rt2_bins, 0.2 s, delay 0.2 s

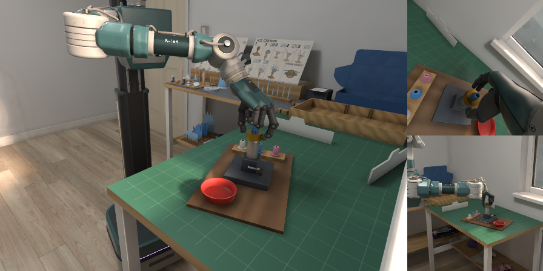R 631 102 943, -1 2 -100, 93 37 0, 49, tips 15 15 124, 23 79 125, 7 79 125, -10 41 64, -22 40 58. Camera 1063 -342 1179, -77 51 -39, 54 84 4

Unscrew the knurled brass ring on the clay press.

0 129 128 127 126 130 49 123 128 128 128 128 128 128 128 128 128 128 127 129 128 128 129
